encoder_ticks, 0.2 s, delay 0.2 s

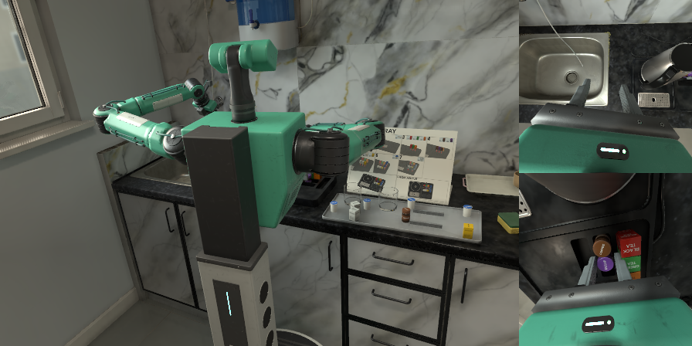R joints 80 10 -95 72 82 -80 -22, 649 13 55, 0 0 -100, 100 -10 0, 34. L joints 135 78 -122 116 81 -68 24, 581 432 345, 59 -1 -81, -22 -96 -15, 56. Torso joints 663. Base. Camera -943 -517 804, 83 40 -39, 40 -91 -10
2957,2167,963,2869,2985,1137,1801,34,3579,2932,663,3373,2971,1274,2325,56,663,0,0,2048

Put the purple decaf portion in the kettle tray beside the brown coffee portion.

2961,2168,965,2874,2987,1132,1804,34,3580,2932,664,3374,2971,1274,2326,56,663,0,0,2048
